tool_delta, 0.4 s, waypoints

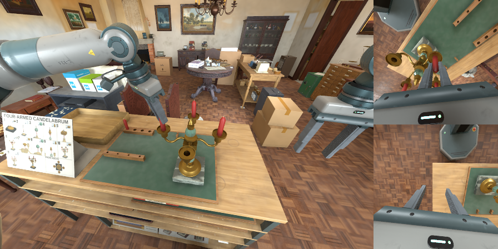R 391 297 261, 0 100 0, -96 0 28, 66. L -96 271 397, 22 96 18, -68 2 73, 19. Base. Camera 1445, 0 60 80, 100 0 0

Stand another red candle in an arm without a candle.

R500500500 L500499502500500500513 B500500500
